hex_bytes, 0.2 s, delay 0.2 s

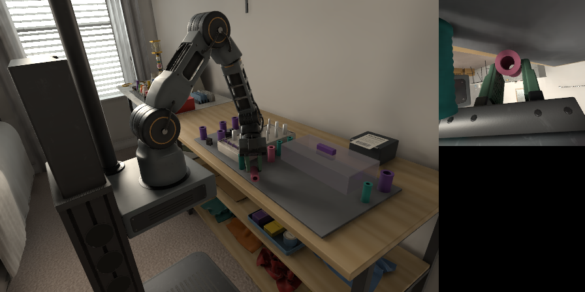R 82 463 772, -2 74 -67, 100 0 -3, 28. Base. Camera 510, -4 43 90, 100 8 0

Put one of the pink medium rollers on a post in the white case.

7EB8597AF8039E7806BD4800800800
